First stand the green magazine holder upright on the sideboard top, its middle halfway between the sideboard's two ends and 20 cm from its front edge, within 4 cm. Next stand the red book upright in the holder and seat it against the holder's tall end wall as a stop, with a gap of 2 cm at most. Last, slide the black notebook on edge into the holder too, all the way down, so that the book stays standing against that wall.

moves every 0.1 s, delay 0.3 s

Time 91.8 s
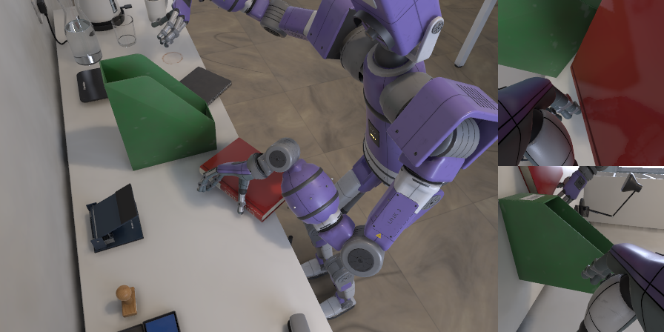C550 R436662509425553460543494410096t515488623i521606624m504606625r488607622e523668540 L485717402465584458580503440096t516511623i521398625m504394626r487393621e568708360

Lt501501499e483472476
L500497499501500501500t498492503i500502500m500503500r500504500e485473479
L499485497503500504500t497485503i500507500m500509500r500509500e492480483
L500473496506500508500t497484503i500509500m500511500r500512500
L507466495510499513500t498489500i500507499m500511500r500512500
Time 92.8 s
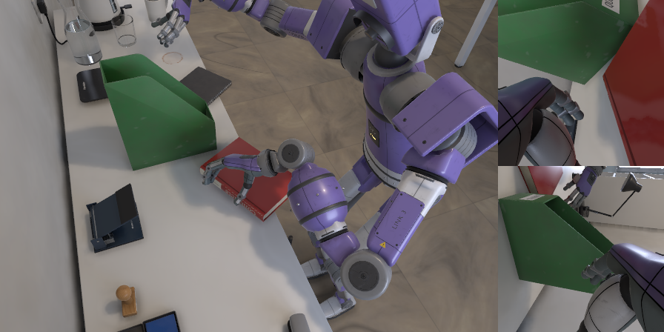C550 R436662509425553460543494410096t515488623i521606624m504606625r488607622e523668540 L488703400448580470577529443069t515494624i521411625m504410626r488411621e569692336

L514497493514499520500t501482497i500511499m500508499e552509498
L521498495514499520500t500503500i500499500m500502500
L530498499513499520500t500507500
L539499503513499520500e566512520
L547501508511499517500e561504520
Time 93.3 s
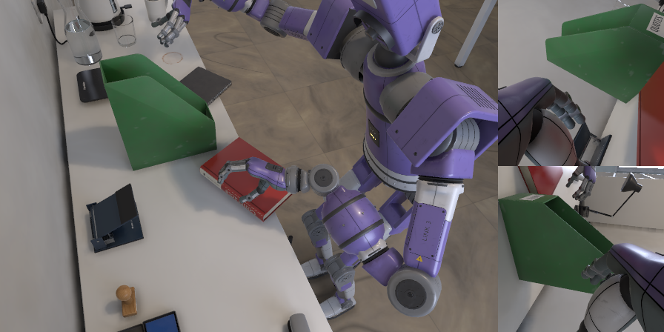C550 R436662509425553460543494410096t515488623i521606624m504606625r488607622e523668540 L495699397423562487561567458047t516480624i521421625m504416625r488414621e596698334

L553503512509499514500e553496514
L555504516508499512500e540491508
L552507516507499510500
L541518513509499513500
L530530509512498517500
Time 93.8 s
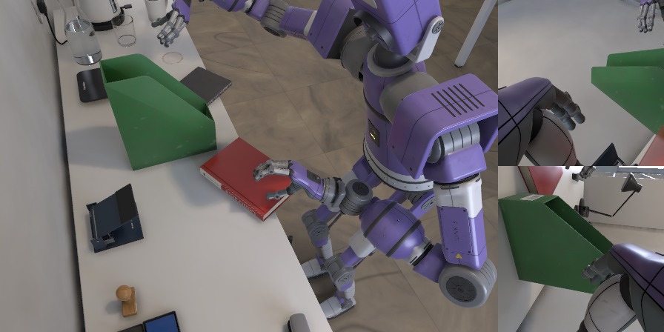C550 R436662509425553460543494410096t515488623i521606624m504606625r488607622e523668540 L515698401408539495539588473062t515492625i521415626m504415626r488414621e621699341

L523538509513499518500e487520518
L518541509512499517500
L513535507509499514500
L509524505506500510500
L505514503503500505500
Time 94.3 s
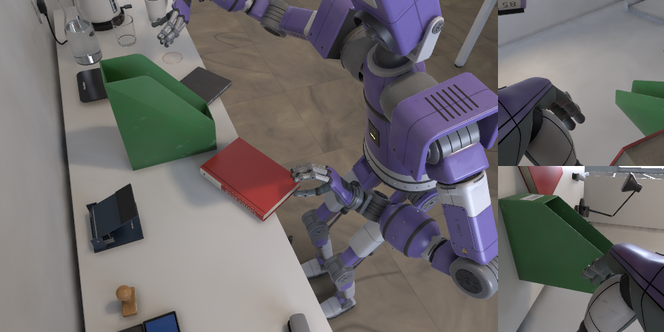C550 R436662509425553460543494410096t515488623i521606624m504606625r488607622e523668540 L535710408401512498512599492062t515492625i521415626m504415626r488414621e624704349

hold
hold
hold
R500499500 L500501500
R500494500e496501495 L500502500e499497503
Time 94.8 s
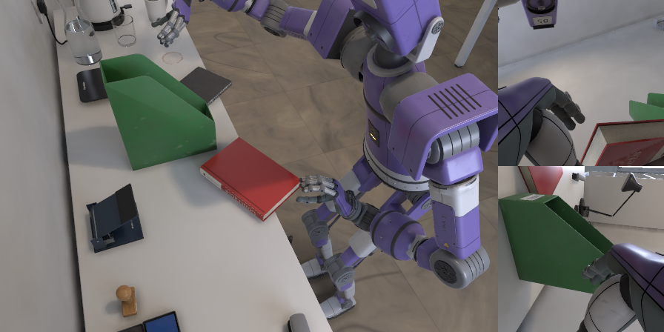C550 R436662509425553460543494410096t515488623i521606624m504606625r488607622e523668540 L539718410400500499500600500062t515492625i521415626m504415626r488414621e621708354

R501488500500500501500e494499491 L500501500501500500500e499493506
R500483500e494493490 L500501500e498489508
R500483500e496487491 Le497487509
R501481500500500500500e497483492 Le497485510
R501481500e498481492 Le497484511
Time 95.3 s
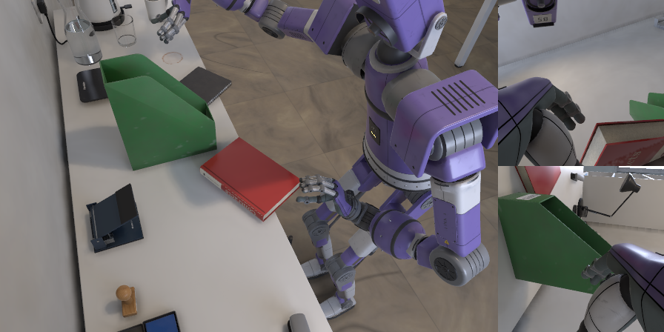C550 R436658509424552460544495410096t515488623i521606624m504606625r488607622e521667537 L538718410400500499500600500062t515492625i521415626m504415626r488414621e621705356

R500481500e499480492 Le498485512
R499484500e499481493 L500500500e498486511
R499490500e499485494 Le499489509
R500493500e499489495 Le499492506
R499499499501500499500e499495495 L500500500
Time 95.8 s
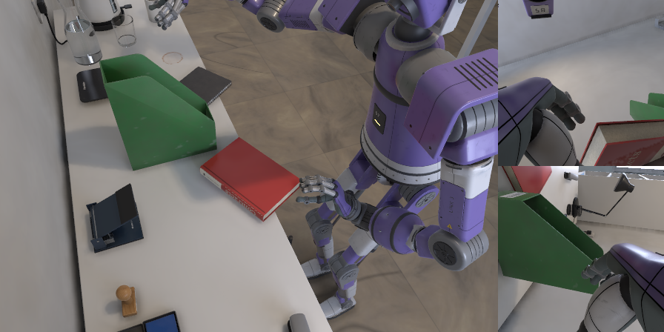C550 R437648509424551460544494410096t515488623i521606624m504606625r488607622e520659534 L538718410400499499499600500062t515492625i521415626m504415626r488414621e619699361

R499502499
R499502500500500499500
hold
hold
R501498500 L500499500
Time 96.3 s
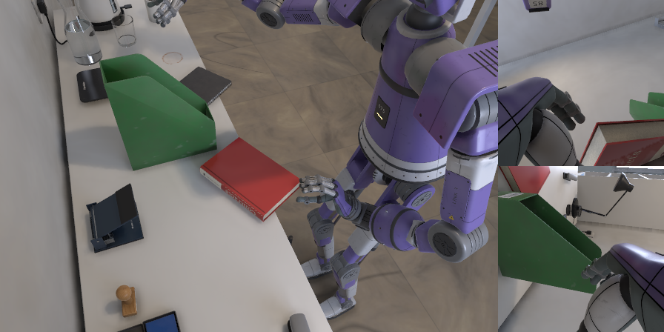C550 R436647509425553460544495410096t515488623i521606624m504606625r488607622e520654531 L539718410400500499500600501062t515492625i521415626m504415626r488414621e618695364

L495499500t500496500i500505500m500505500r500505500
L486499500499501500500
L476500500499502500500t500496500m500505500r500505500
L469500499500502500500t500496500i500505500m500505500r500505500
L468500499500502500500t500496500i500505500m500506500r500505500
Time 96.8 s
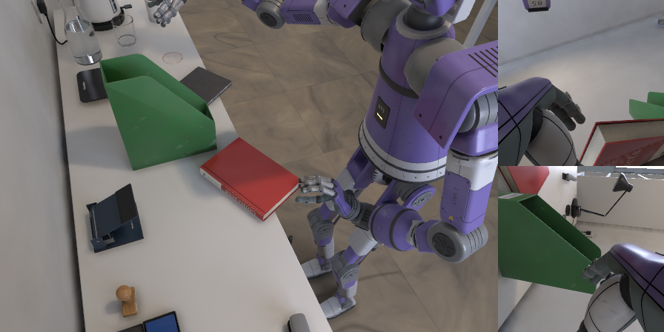C550 R436647509425553460544494410096t515488623i521606624m504606625r488607622e520654531 L536718410400500499500600500056t515489625i521418626m504419626r488417621e617696364

L472500500500502500500t500496500i500505500m500506500r500505500
L482500500500502500500t500496500i500505500m500506500r500505500
Lt500496500i500506500m500506500r500505500
Lt500495500i500506500m500506500r500505500
Lt500495500i500506500m500506500r500505500
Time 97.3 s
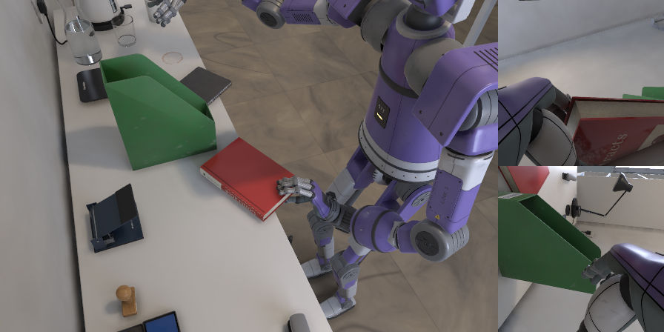C550 R436647509425553460544494410096t515488623i521606624m504606625r488607622e520654531 L523718409400500502500600500044t515484625i521424626m504426626r488424622e609697365

L500500500t500495500i500506500m500506500r500505500
Lt500495500i500506500m500501500r500505500
Lt499494500i500501500m500500499r500505500
Lt500498499i500503499m500503498r500503500
Lt501486496i499510497m500508497
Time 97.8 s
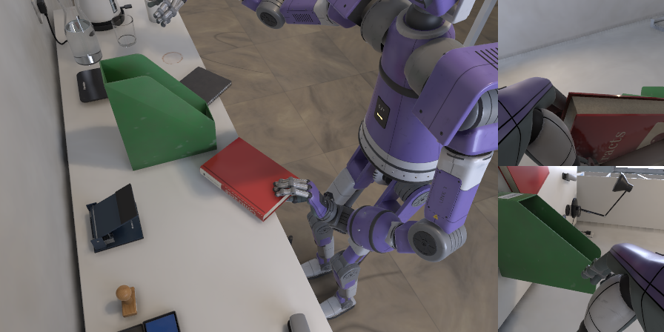C550 R436646509425553460544494410096t515488623i521606624m504606625r488607622e520654531 L522718409400500503500600500030t516477625i521433626m504432626r488432622e608697364

Lt502473491i499518494m500512496r500505498
Lt504462485i499524491m500514495r500507498
Lt504463485
hold
R499498495t500507501i500495501m500495500r500495500 L500496500499500498500r501506498
R497495485t500512501i500490501m500489500r500489500 L499487501495500495500
R495492476t500514501i500488501m500488500r500488500 L497476502492500491500
R494490470500501500500i500488500m500488500r500488500 L496466503489500488500i499520492m501510496r500504499
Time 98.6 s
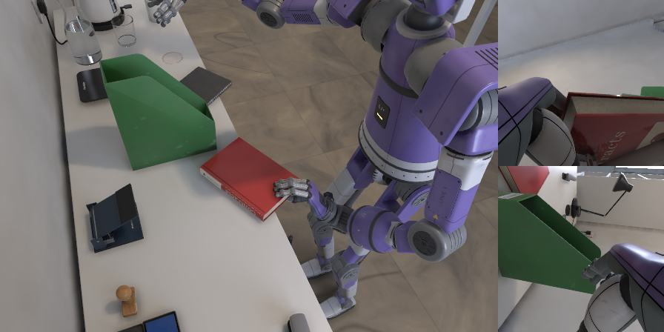C550 R436646509425553460544494410096t515488623i521606624m504606625r488607622e520654531 L522718409400500503500600499026t515475624i521434625m503434625r487434622e608697364

R493490470i500489500m500488500r500488500 L495462504488500486500
R494491473i500489500m500488500r500488500 L494461506487500486500
R496493480500500501500t500501498i500489500m500488500r500488500 L492463508486500486500
R498496490t500507499i500488500m500488500r500488500 L491464510486500486500
Rt500511500i500488500m500488500r500488500 L489466511487500486500
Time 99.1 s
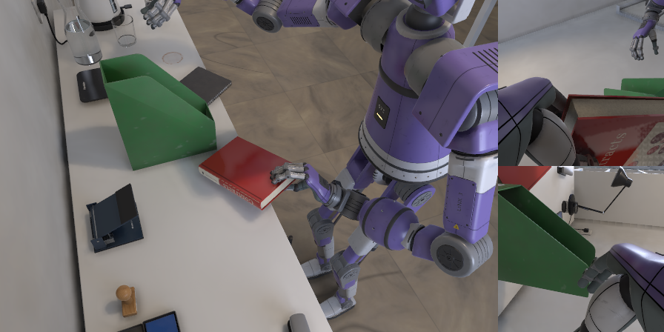C550 R433642494425553461543494410066t515504625i521585626m504586625r488586622e516655526 L519703411403524500524595480026t516476625i520436625m504435625r487435621e617690351

Rt500512500i500495500m500495500r500495500 L488469512488499488500
Rt500512500i500495500m500495500r500495500 L486470512489499489500e482510511
Rt500511500 L482471513489500488500e456507502
Rt500506499i500493499m500496499 L478472515487500486500e438505502
Rt500501500i500499500m500499500 L478476518486501485500
